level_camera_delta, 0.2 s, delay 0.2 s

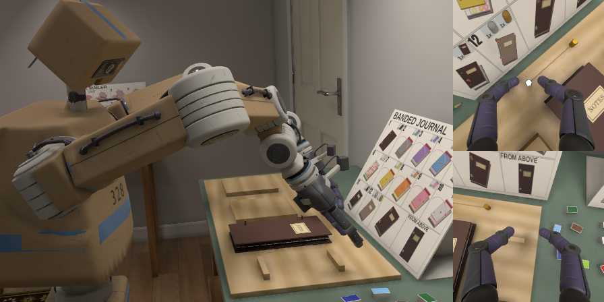R 213 375 869, 56 82 13, 22 0 -98, 43, tips 0 -33 146, 0 26 147. L 244 413 1135, 47 83 -31, -55 0 -84, 31, tips 0 24 146, 0 -24 147. Base. Camera 465, -1 22 98, 100 6 0

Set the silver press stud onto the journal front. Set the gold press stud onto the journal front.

R528514579502495492487t500507498i500497499 L500500500500500500501i500500500 B500500500
